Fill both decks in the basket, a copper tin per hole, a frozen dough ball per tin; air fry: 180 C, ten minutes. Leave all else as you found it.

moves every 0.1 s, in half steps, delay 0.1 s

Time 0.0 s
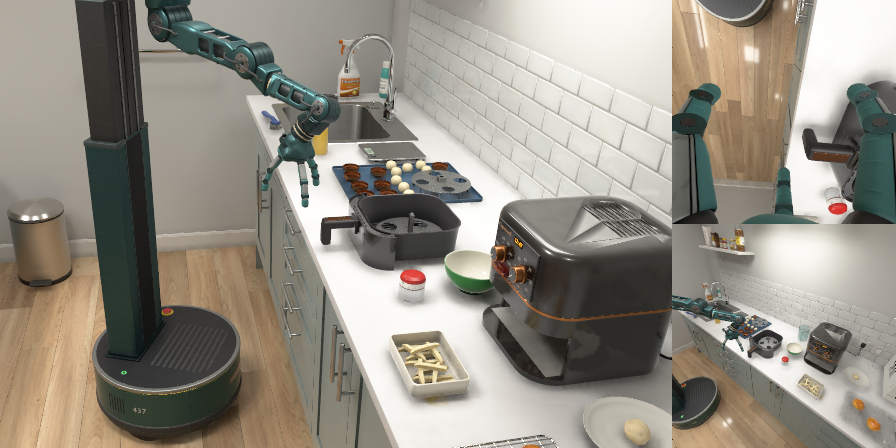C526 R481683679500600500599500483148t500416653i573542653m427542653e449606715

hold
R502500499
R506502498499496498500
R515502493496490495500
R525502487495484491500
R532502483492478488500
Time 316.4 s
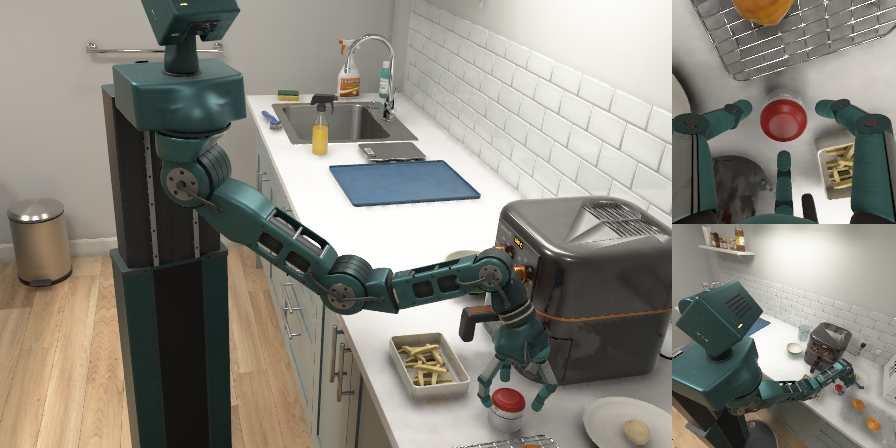C526 R588702498500600500416500555081t500451653i542524653m458524653e512663523

R500534500
R499536498
R499534498
R500530500
R500518500
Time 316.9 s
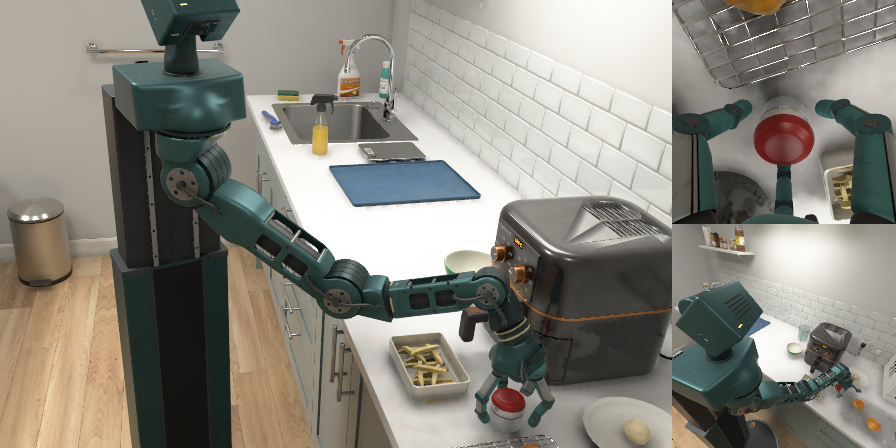C526 R588711498500600500416500555081t500451653i542524653m458524653e511665524

R500506500
hold
hold
hold
hold
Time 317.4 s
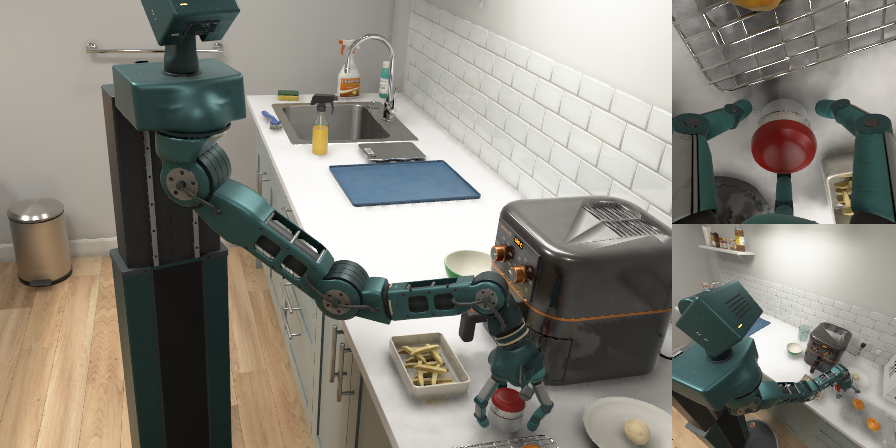C526 R588712498500600500416500555081t500451653i542524653m458524653e510665524

hold
Rt500506500i495497500m505497500
Rt500511500i490494500m510494500
Rt500512500i490494500m511494500
Rt500512500i490494500m510494500
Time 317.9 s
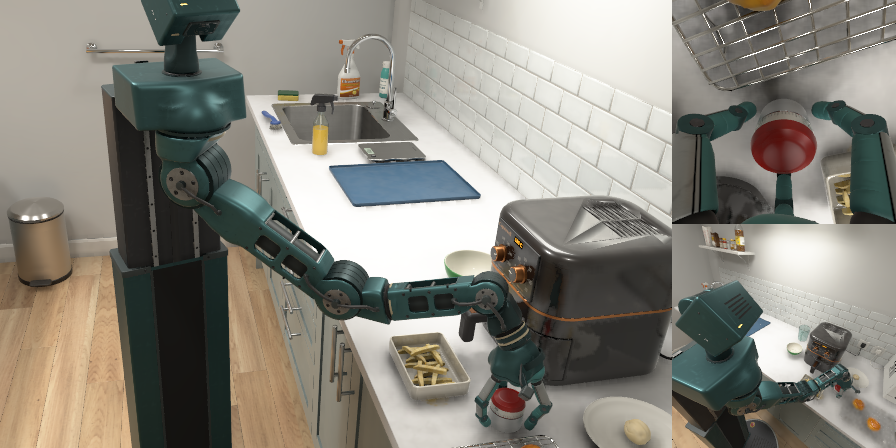C526 R588712498500600500416500555063t500460653i535520653m466520653e510666524

Rt500506499i493496498m507496498
Rt500512496i485491494m516491494
Rt500519492i475486489m526485488
Rt500521492i474485488m527484487
hold
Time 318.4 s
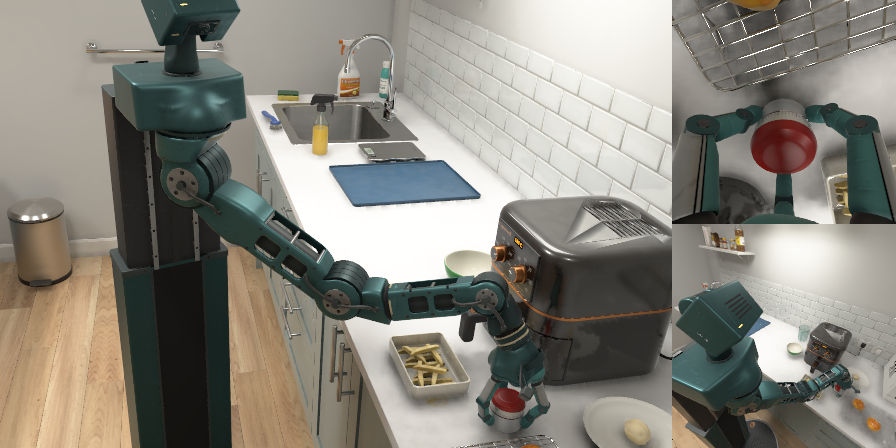C526 R588712498500600500416500555055t500464652i531518652m468518652e510666524

hold
hold
hold
hold
hold
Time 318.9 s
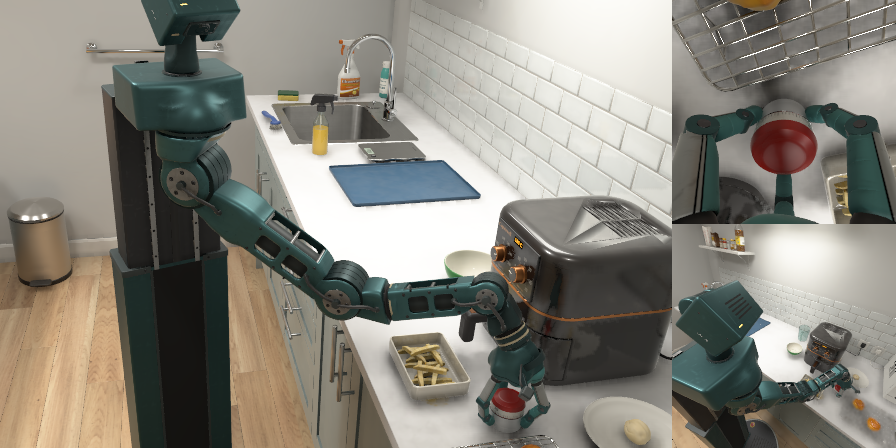C526 R588712498500600500416500555055t500464652i531518652m468518652e510666524

hold
hold
hold
hold
R500490500
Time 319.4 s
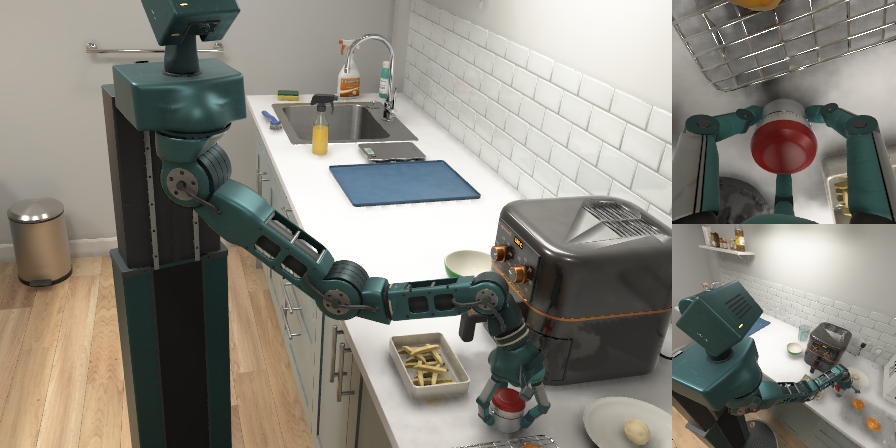C526 R588712498500600500416500555055t500464652i531518652m468518652e510666524

R500478500
R500464500
R498458501
R496456501
R494454502
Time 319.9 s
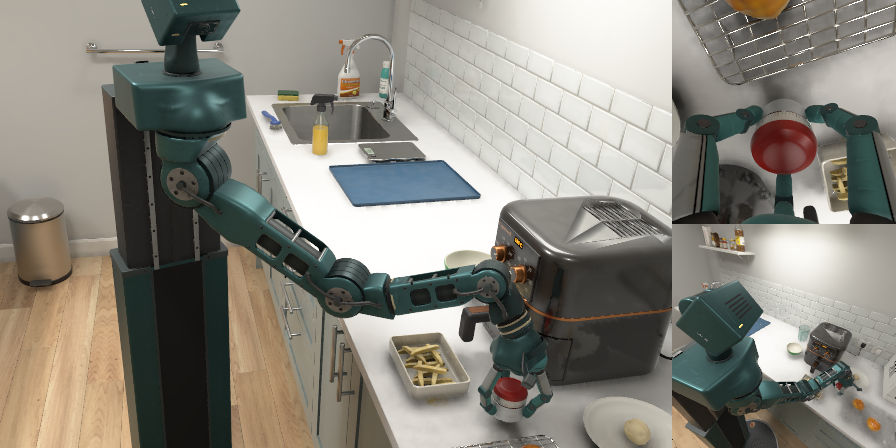C526 R588705498500600500416500555055t500464652i531518652m468518652e511664523

R484460514
R463472534
R445484550
R438492559
R433498563
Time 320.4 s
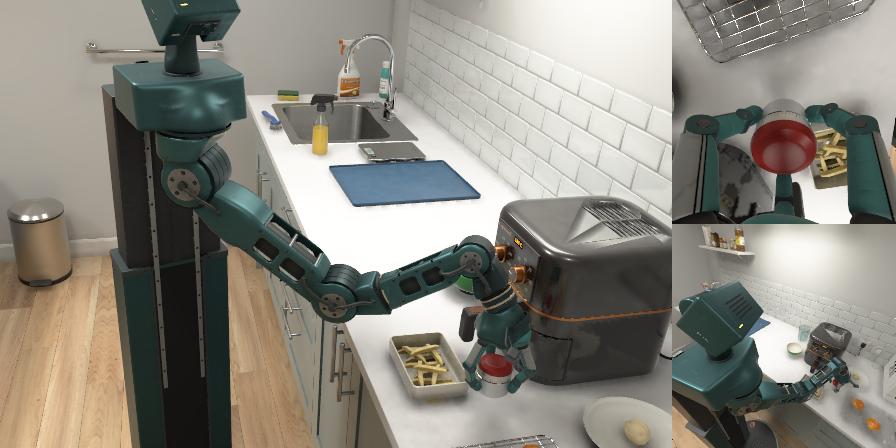C526 R578697507501600500416501555055t500464652i531518652m468518652e507672528

R433500563
R434500562
R436500566
R438500572
R443500576
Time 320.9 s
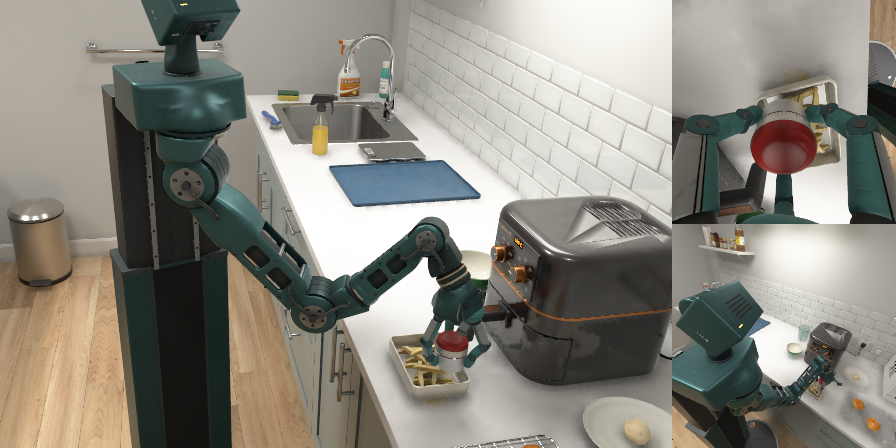C526 R561697524501600500416501555055t500464652i531518652m468518652e497683538

R452500584
R463500591
R471500594
R475500595
R482504597
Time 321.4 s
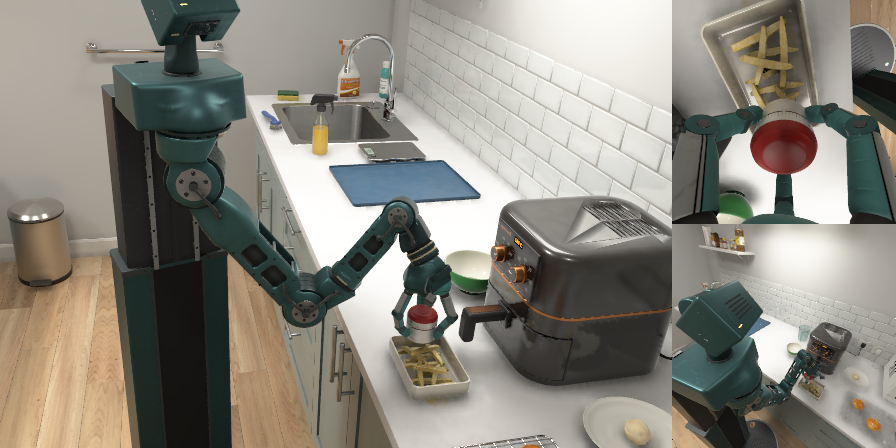C526 R551697548500600500416500555055t500464652i531518652m468518652e491687550

R488506597
R496508594
R502510592
R507512589
R510514587
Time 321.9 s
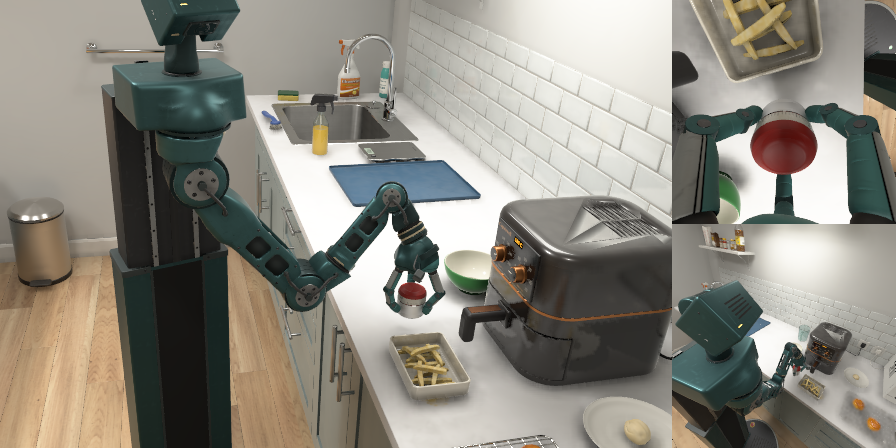C526 R550699571500600500417500555055t500464652i531518652m468518652e490686560

R513516589
R513516589
R512516587
R514514584
R512516574
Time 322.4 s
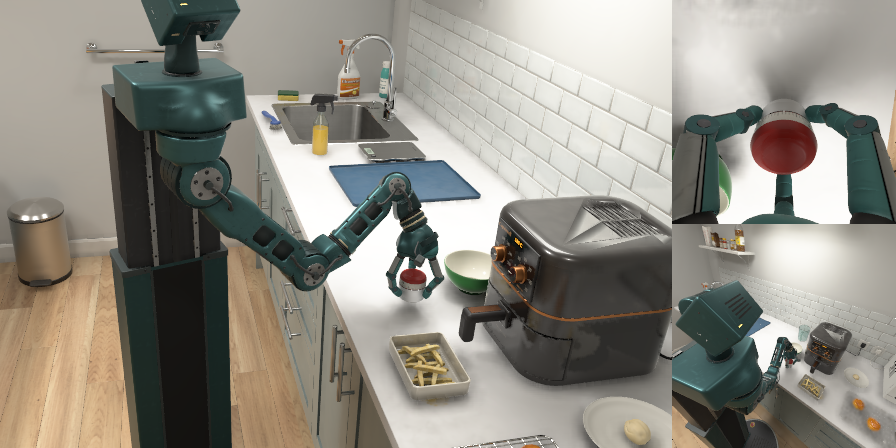C526 R554704596500600500416500555055t500464652i531518652m468518652e491680575

R508522554
R503524533i474487489
R501520515
R501518502
R499518498
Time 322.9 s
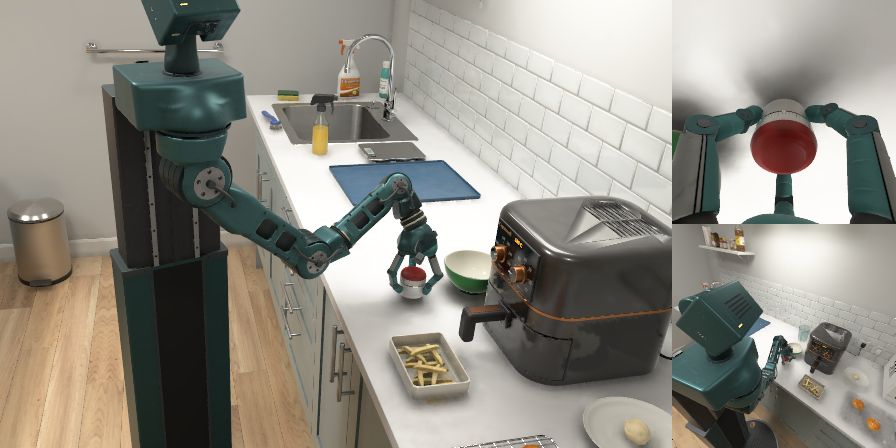C526 R555710604500600500416500555055t500464652i531518652m468518652e491677578

R500512500
hold
Ri474487489m526484488
Ri474487489m526484488
R499500498i474487489m526484488
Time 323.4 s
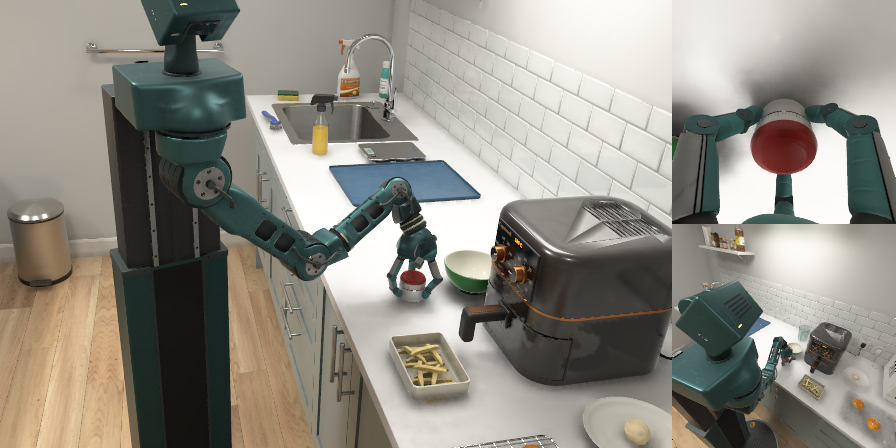C526 R555712605500600500416500555055t500464652i531518652m469518652e491678578

Ri474487489m526484488
Ri474487489m526484488
Ri474487489m526484488
Ri474487489m526484488
Ri474487489m526484488
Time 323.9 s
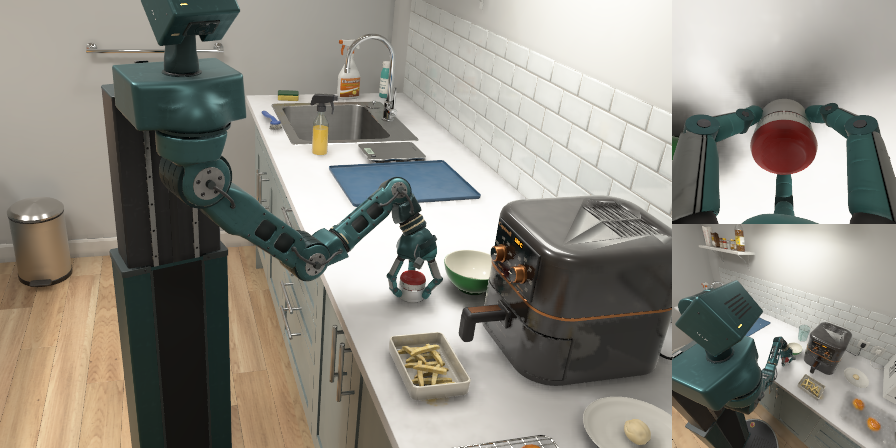C526 R555712604500600500416500555055t500464652i531518652m469518652e491678578

Ri474487489m526484488
Ri474487489m526484488
Ri474487489m526484488
Ri474487489m526484488
Ri474487489m526484488
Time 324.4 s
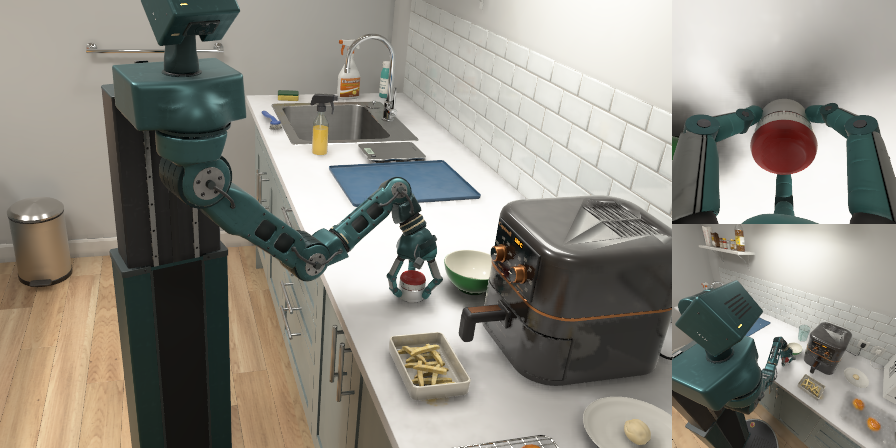C526 R555712604500600500416500555055t500464652i531518652m469518652e491678578

Ri474487489m526484488
Ri474487489m526484488
Ri474487489m526484488
Rt500516495i479489492m521487491
Rt500506499i492496498m509495498
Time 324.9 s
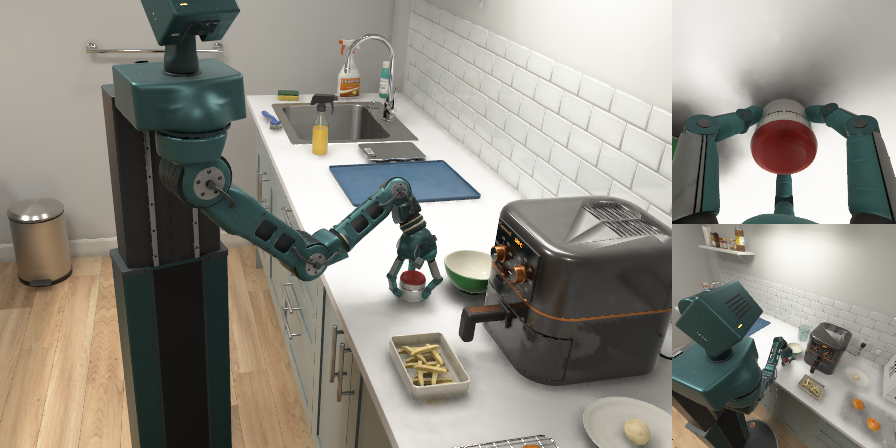C526 R555712604500600500416500555055t500464652i531518652m468518652e491678578

Rt500499500i501500500m499500500
Rt500499500
Rt500498500i501501500m499501500
Rt500498500i501501500m499501500
Rt500495500i504503500m496502500
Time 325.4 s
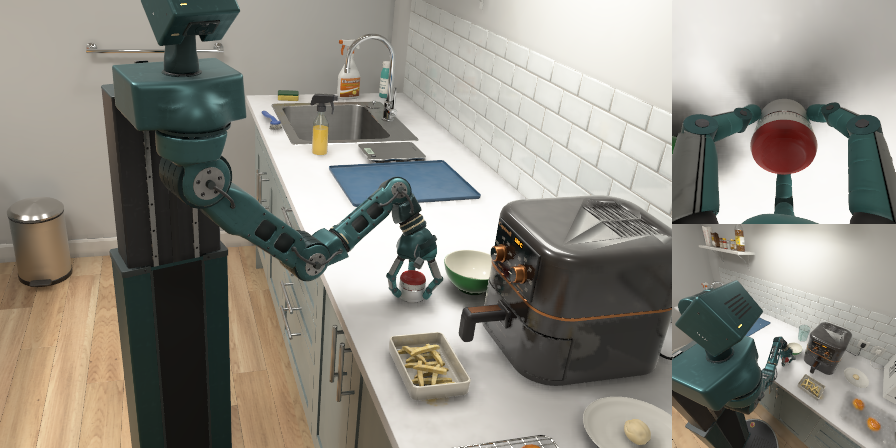C526 R555712604500600500416500555061t500461652i533519652m466520652e491678578

Rt500490500i510506500m491505500
Ri509505500
Rt500494500
hold
R500500500
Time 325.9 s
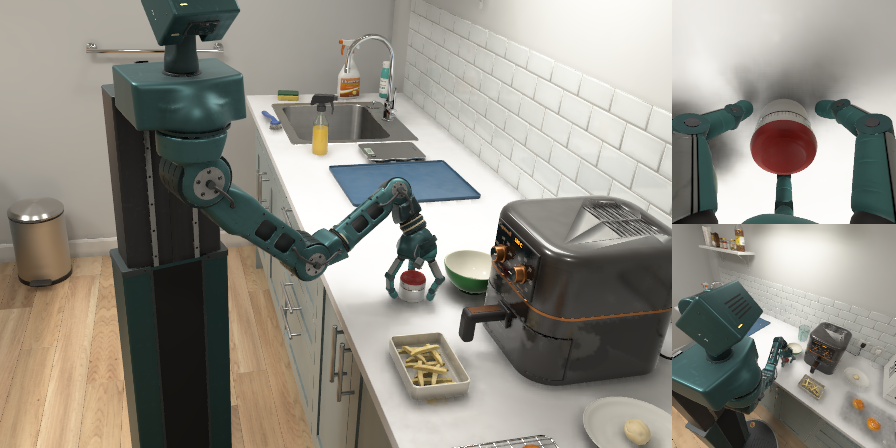C526 R555712604500600500416500555081t500452652i542524652m458524652e491678578

hold
hold
hold
hold
hold
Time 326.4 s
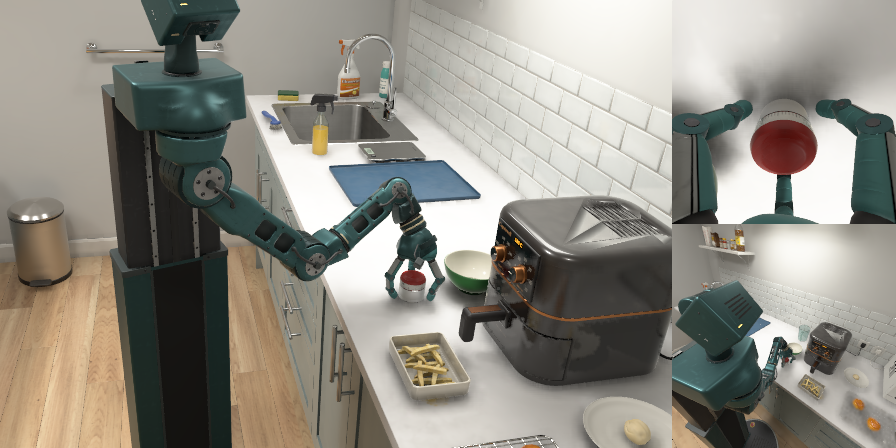C526 R555712604500600500416500555081t500451652i542525652m458525652e491678578

hold
R500498500
R500480500
R500460500
R500448500
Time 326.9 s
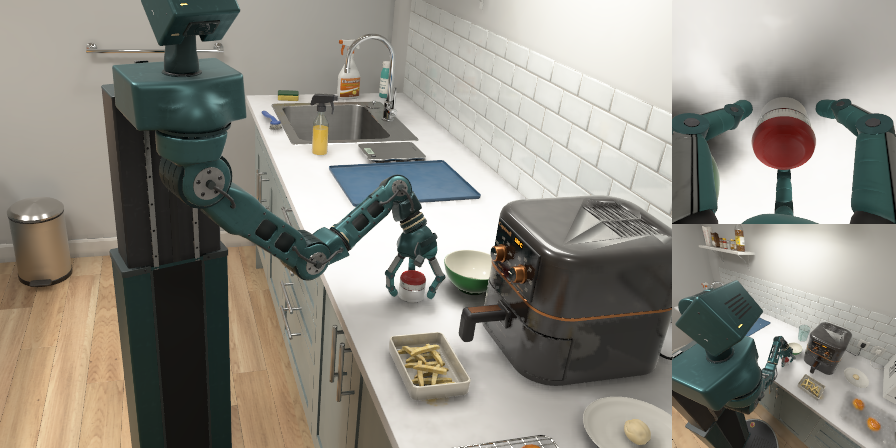C526 R555708604500600500416500555081t500451652i542525652m458525652e492677578

R500446500
R500448500
R500452500
R500468500
hold
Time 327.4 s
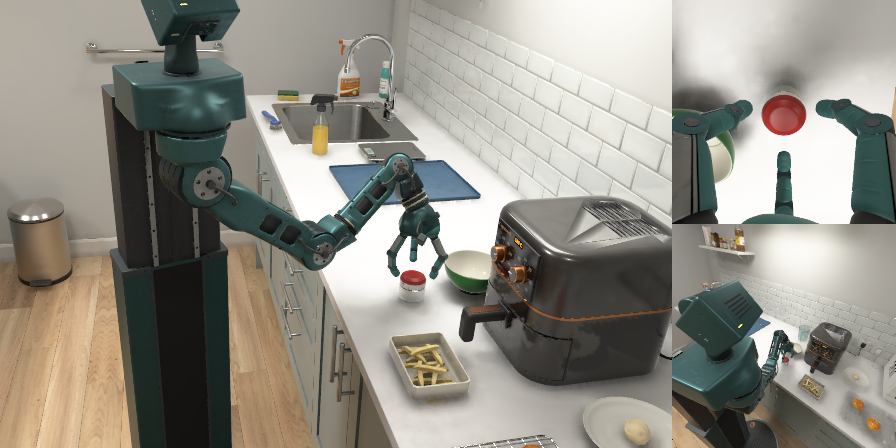C526 R555696604500600500416500555081t500451652i542525652m458525652e495672581

hold
hold
hold
hold
hold
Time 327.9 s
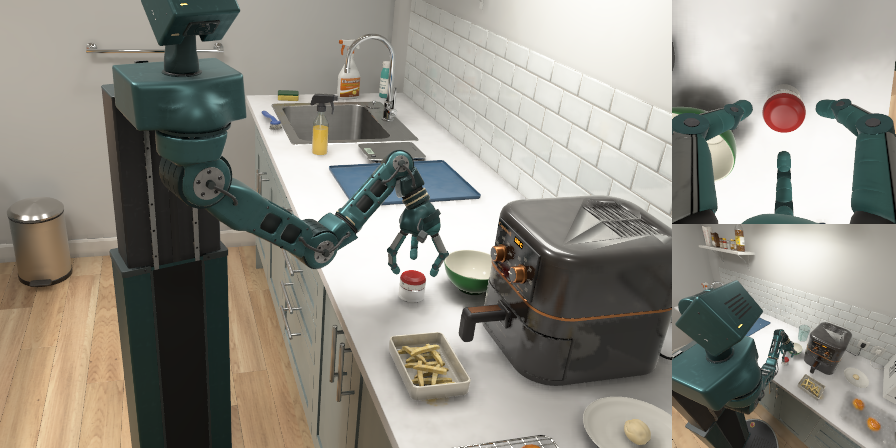C526 R555696604500600500416500555081t500451652i542525652m458525652e495672581

R504480480502510489500t500498500i501501500m499501500
R507456458506520475500t500495500i504502500m496502500
R506434437511530463500
R505424427514534455500
R503418421518536452500
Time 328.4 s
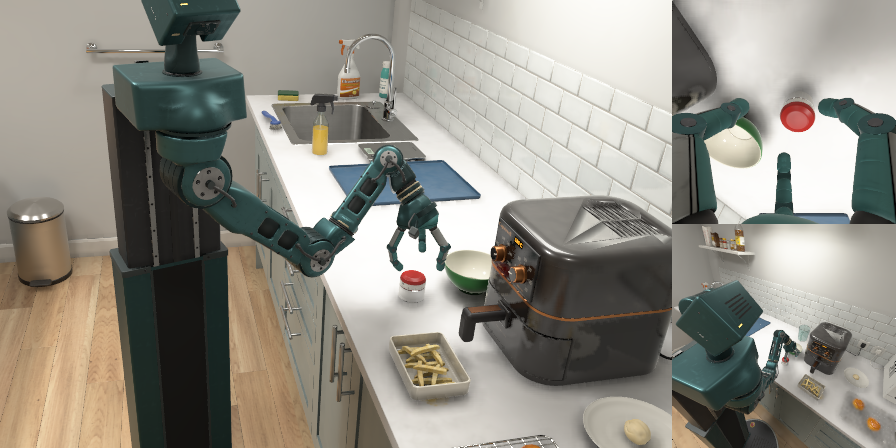C526 R558683593525597505431514571089t500447652i546526652m454526652e493677577

R503416421518538452500
R504414423516540453500
R505410427512540454500
R502410430513542456500
R502408432513546458500
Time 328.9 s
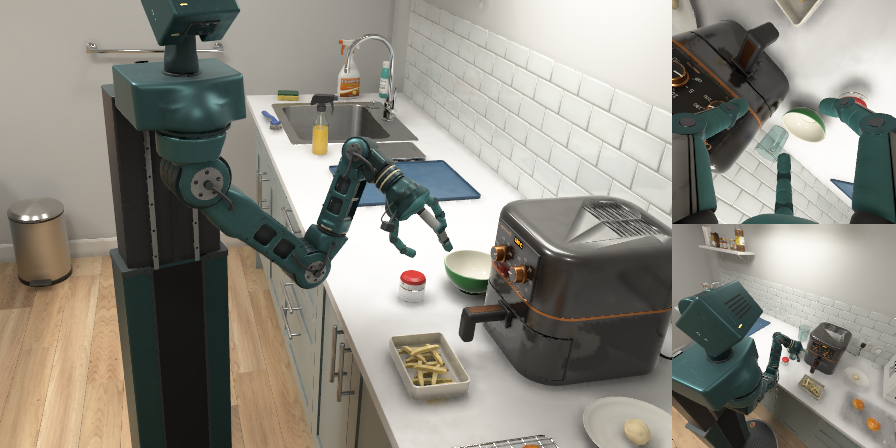C526 R559659573565576501469525592090t500447652i546527652m454527652e492680573

R503408434516544459500
R504412435518540458500
R501430447515534463500
R501448460512524473500
R501472478506512485500
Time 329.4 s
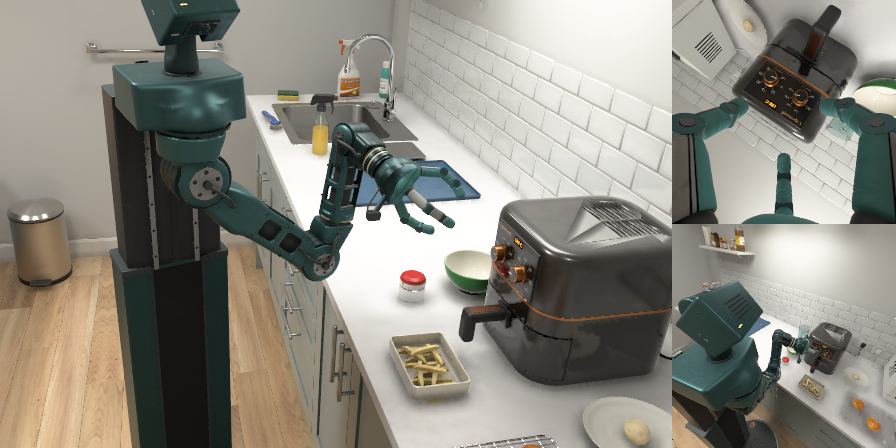C526 R560639557585551485508514599090t500447652i546527652m454527652e497675574

R499490492
R500500500
hold
hold
hold
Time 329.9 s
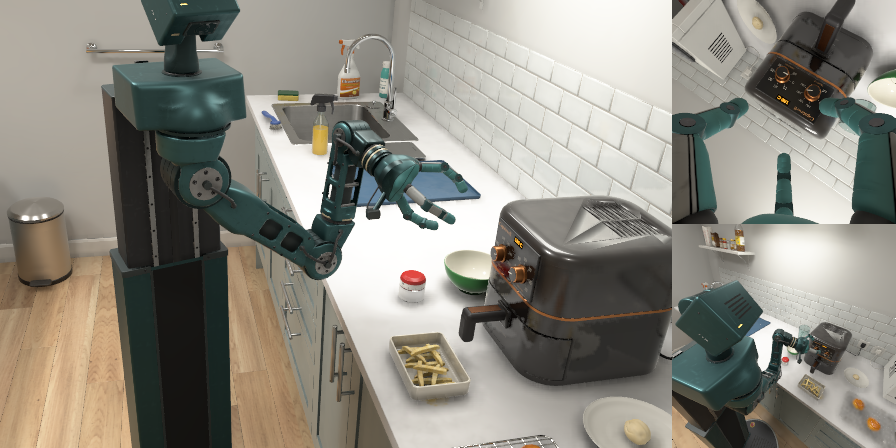C526 R560637556586549484510514598090t500447652i546527652m454527652e497675574

hold
hold
hold
hold
hold
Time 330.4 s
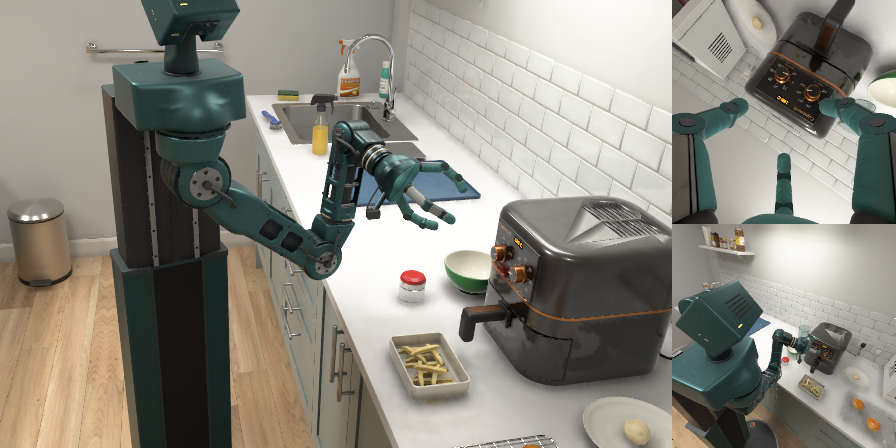C526 R560637556585549484510514598090t500447652i546527652m454527652e497675574

hold
hold
hold
hold
hold
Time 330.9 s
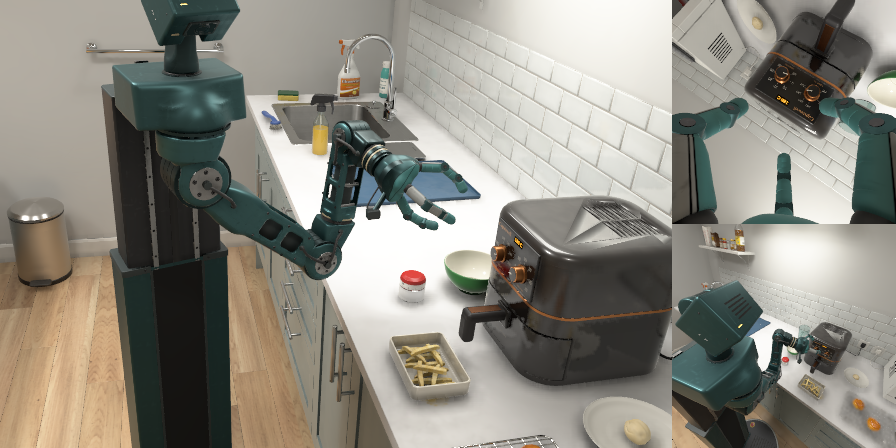C526 R560637556585549484510514598090t500447652i546527652m454527652e497675574

hold
hold
hold
hold
hold
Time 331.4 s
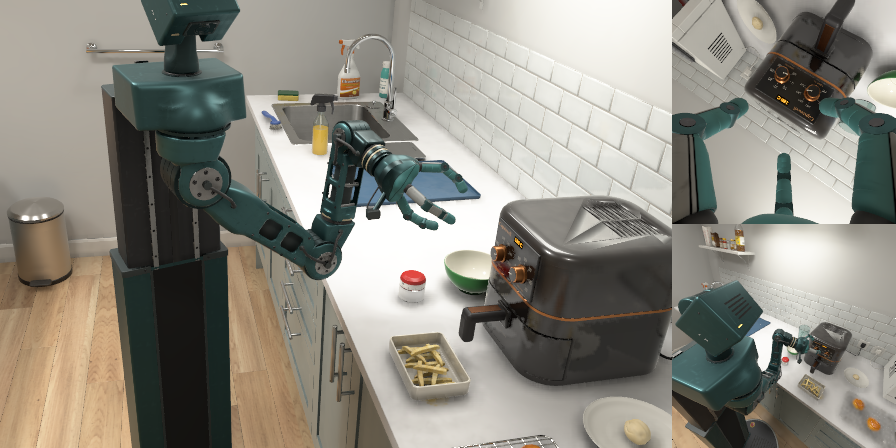C526 R560637556585549484510514598090t500447652i546527652m454527652e497675574

hold
hold
hold
hold
hold
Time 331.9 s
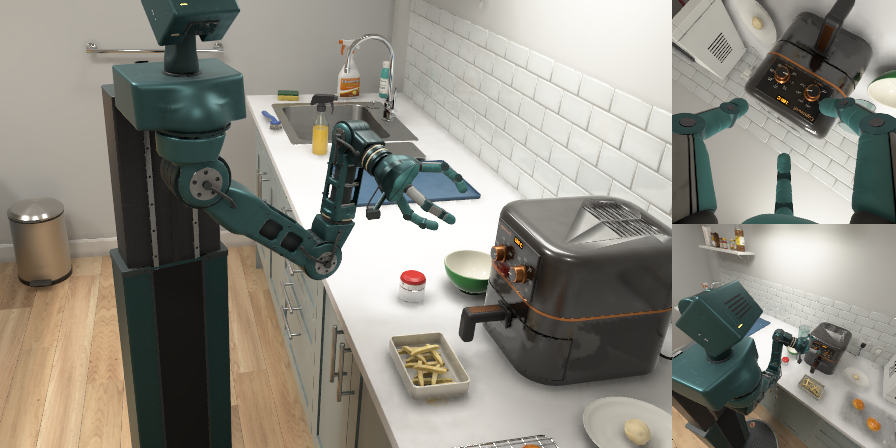C526 R560637556585549484510514598090t500447652i546527652m454527652e497675574

hold
hold
hold
hold
hold
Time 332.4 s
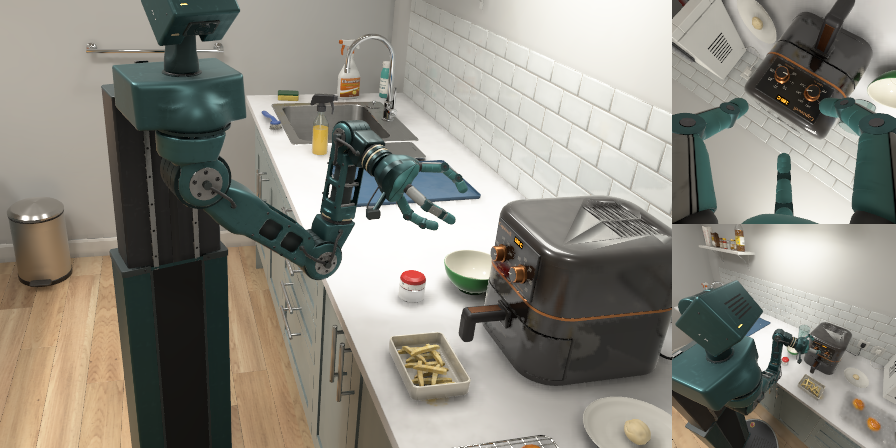C526 R560637556585549484510514598090t500447652i546527652m454527652e497675574

hold
hold
hold
hold
hold
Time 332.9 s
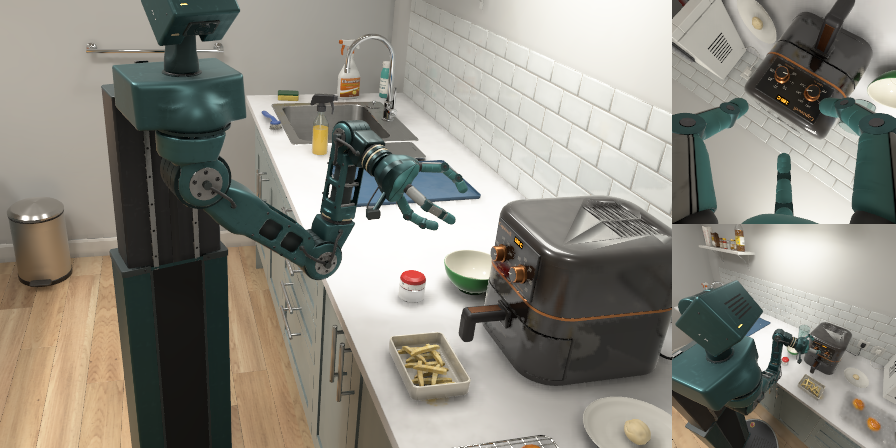C526 R560637556585549484510514598090t500447652i546527652m454527652e497675574

hold
hold
hold
hold
hold
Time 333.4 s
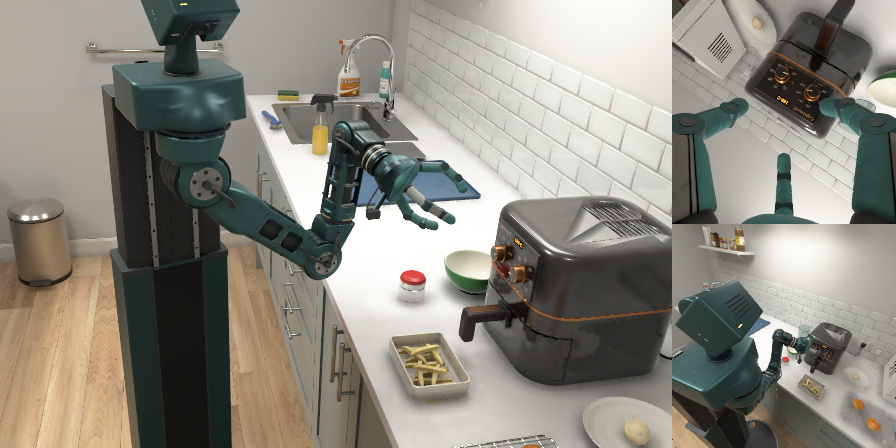C526 R560637556585549484510514598090t500447652i546527652m454527652e497675574

hold
hold
hold
hold
hold
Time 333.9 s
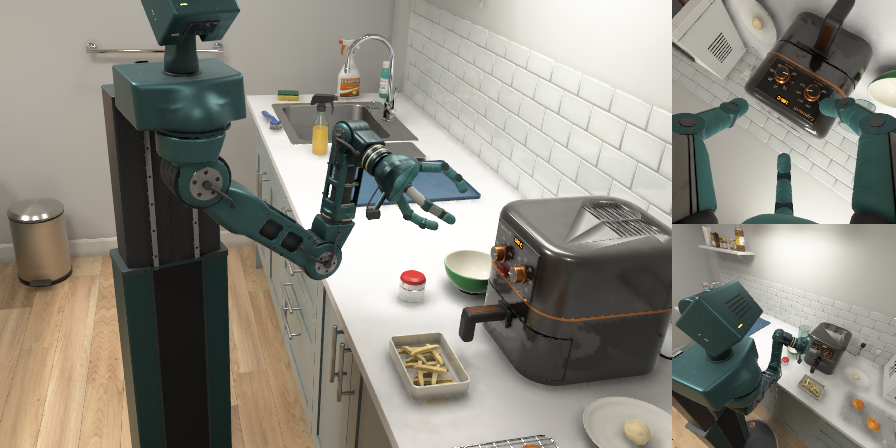C526 R560637556585549484510514598090t500447652i546527652m454527652e497675574

hold
hold
hold
hold
hold
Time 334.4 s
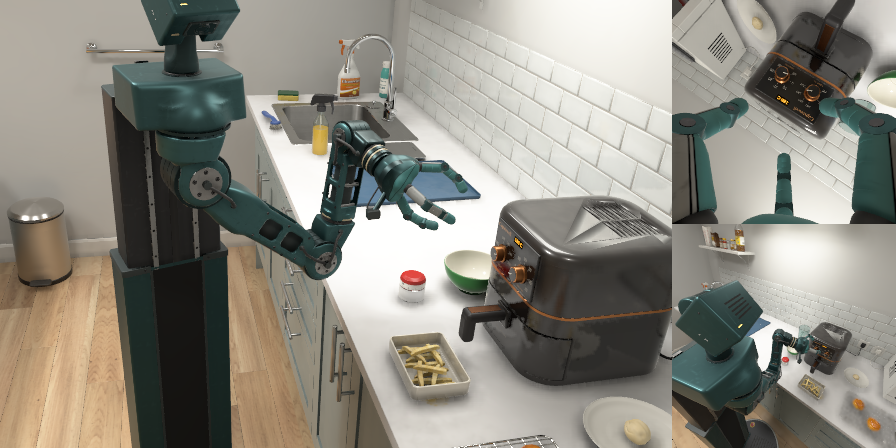C526 R560637556585549484510514598090t500447652i546527652m454527652e497675574

hold
hold
hold
hold
hold
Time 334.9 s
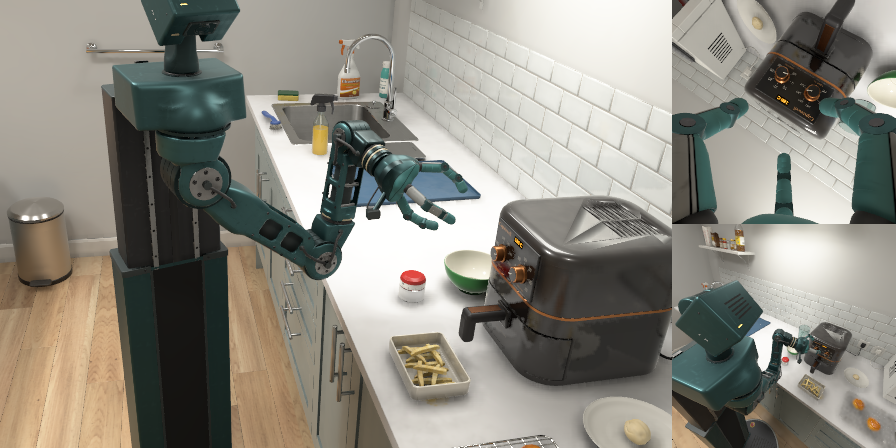C526 R560637556585549484510514598090t500447652i546527652m454527652e497675574

hold
hold
hold
hold
hold
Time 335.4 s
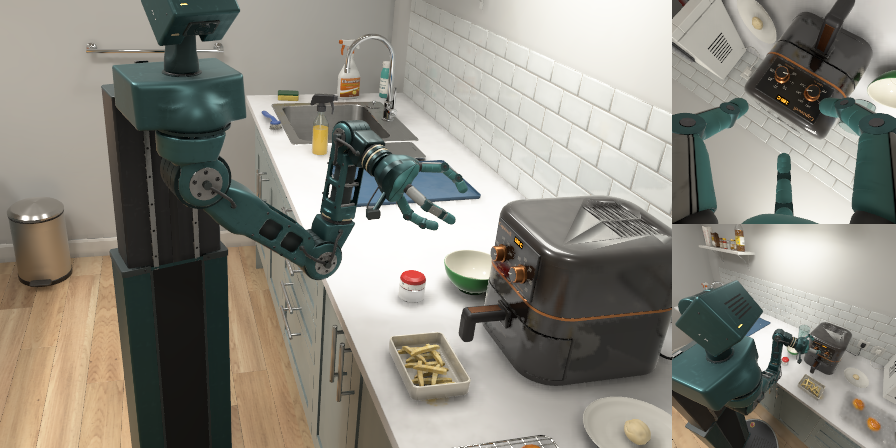C526 R560637556585549484510514598090t500447652i546527652m454527652e497675574

hold
hold
hold
hold
hold
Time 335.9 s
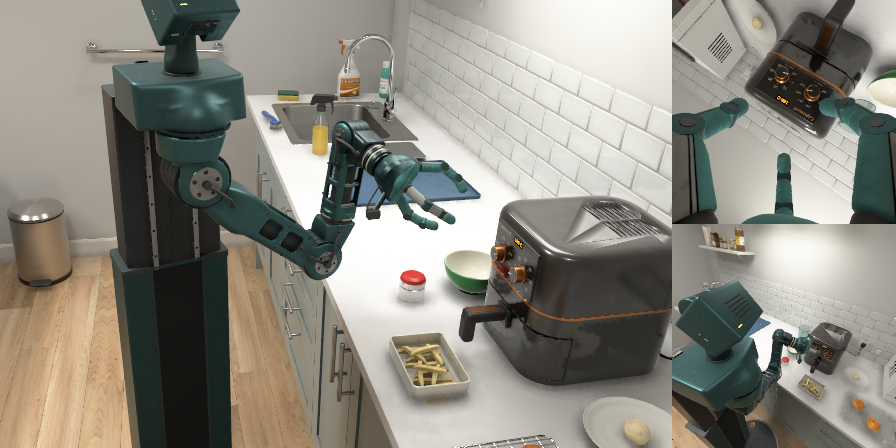C526 R560637556585549484510514598090t500447652i546527652m454527652e497675574

hold
hold
hold
hold
hold
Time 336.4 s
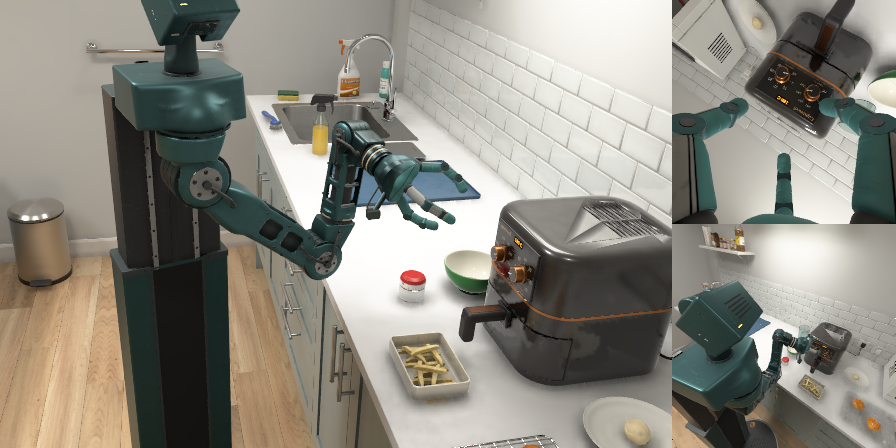C526 R560637556585549484510514598090t500447652i546527652m454527652e497675574

hold
hold
hold
hold
hold
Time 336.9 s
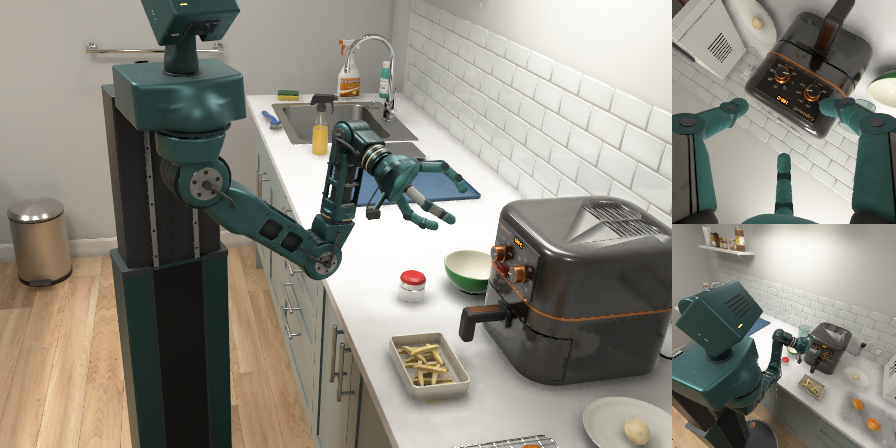C526 R560637556585549484510514598090t500447652i546527652m454527652e497675574

hold
hold
hold
hold
hold
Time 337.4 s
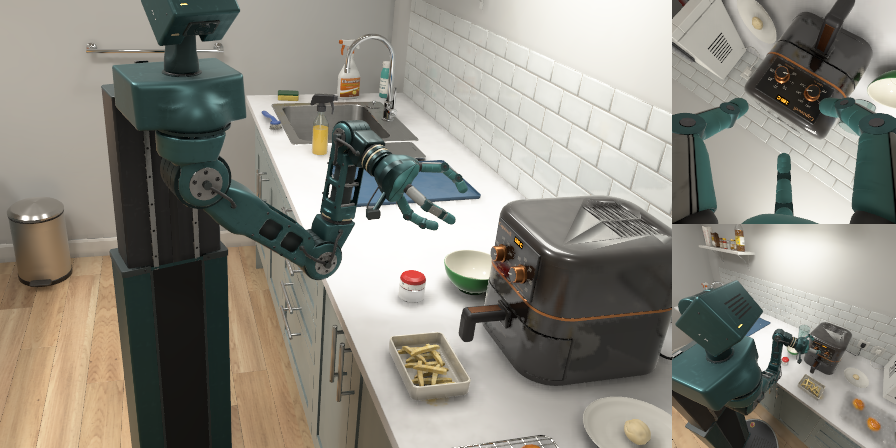C526 R560637556585549484510514598090t500447652i546527652m454527652e497675574

hold
hold
hold
hold
hold
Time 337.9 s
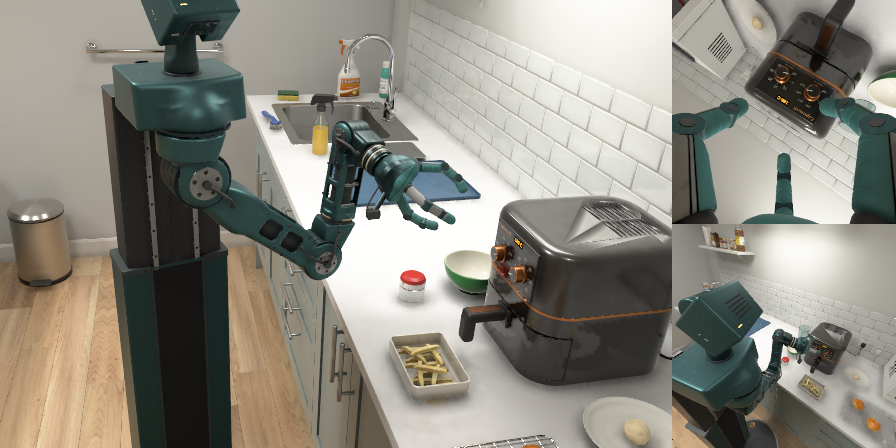C526 R560637556585549484510514598090t500447652i546527652m454527652e497675574

hold
hold
hold
hold
hold
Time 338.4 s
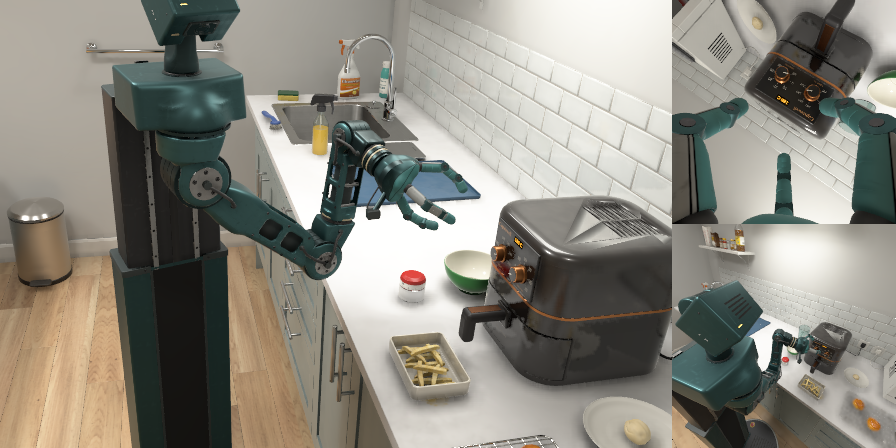C526 R560637556585549484510514598090t500447652i546527652m454527652e497675574

hold
hold
hold
hold
hold
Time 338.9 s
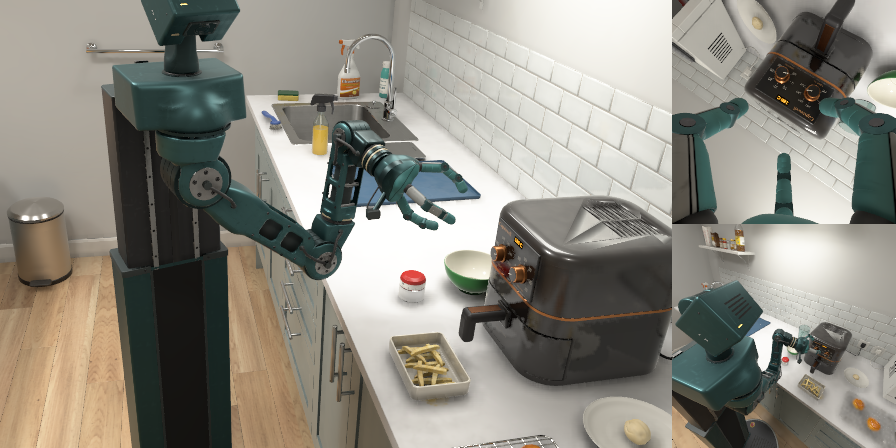C526 R560637556585549484510514598090t500447652i546527652m454527652e497675574

hold
hold
hold
hold
hold
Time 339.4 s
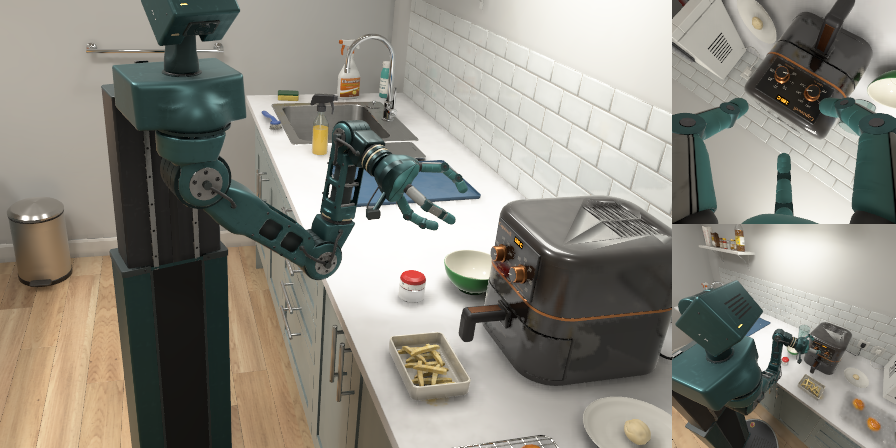C526 R560637556585549484510514598090t500447652i546527652m454527652e497675574

hold
hold
hold
hold
hold
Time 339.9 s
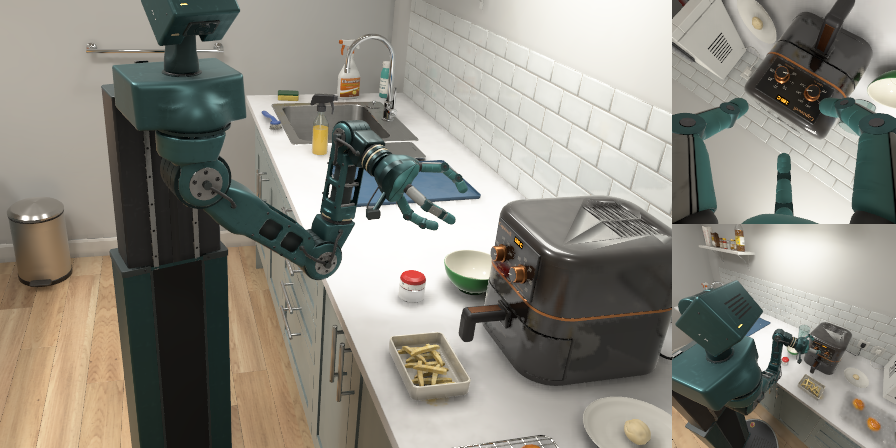C526 R560637556585549484510514598090t500447652i546527652m454527652e497675574

hold
hold
hold
hold
hold
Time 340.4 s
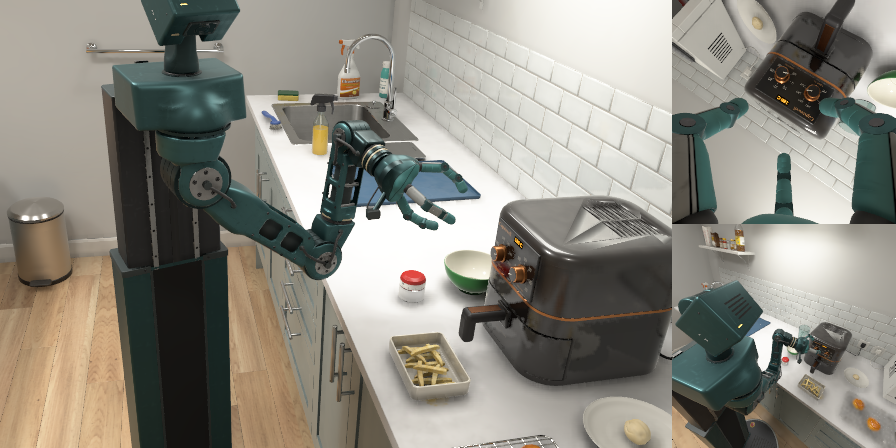C526 R560637556585549484510514598090t500447652i546527652m454527652e497675574

hold
hold
hold
hold
hold
